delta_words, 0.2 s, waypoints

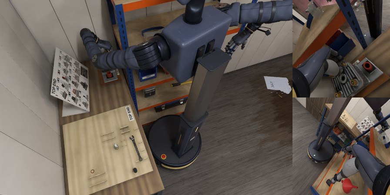R 575 893 954, 0 100 0, -88 0 -47, 96, tips 15 -12 123, 21 106 124, 4 106 125, -13 107 122, -28 104 102. L -312 948 999, 0 100 1, -99 0 -13, 4, tips 16 -36 124, 23 -57 125, 6 -53 124, -10 -42 56, -22 -42 51. Base. Camera 1135, -3 83 55, 100 4 0

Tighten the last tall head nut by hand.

R right 1 tipaway 0t500500500i500500500m500500500r500500500 L right 3 cw 20 tipleft 1 close 4t499485495i498509497m500501500r500501500l500500500 B500500500
